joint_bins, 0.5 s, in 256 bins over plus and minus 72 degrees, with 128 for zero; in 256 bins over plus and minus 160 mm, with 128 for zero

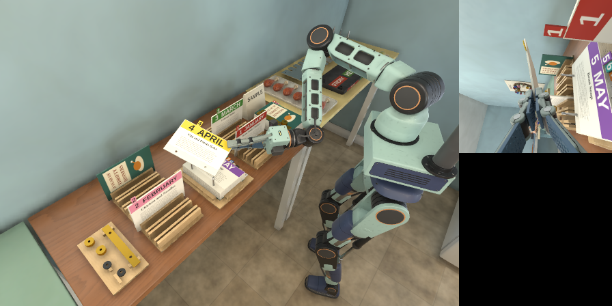R joints 35 81 46 137 143 79 16, 524 227 152, 85 52 0, 19 -30 -93, 3. Torso joints 430. Base. Camera 317 851 744, 24 -68 -69, -94 -35 2

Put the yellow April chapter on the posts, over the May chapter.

121 163 128 126 124 160 128 0 128 128 128 128
